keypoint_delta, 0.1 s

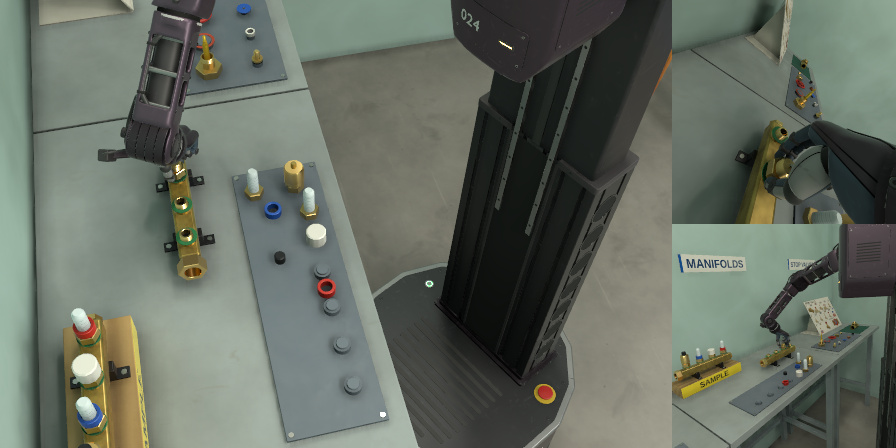R -263 1040 886, 0 100 0, 5 0 100, 23, tips 15 21 104, 20 56 105, 5 57 105, -8 36 47, -18 35 42. Base. Camera 1123, 0 80 60, 100 0 0

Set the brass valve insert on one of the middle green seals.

R501500500504499495497500504t500497500i500503500m500503500r500500500l501499501 B500500500
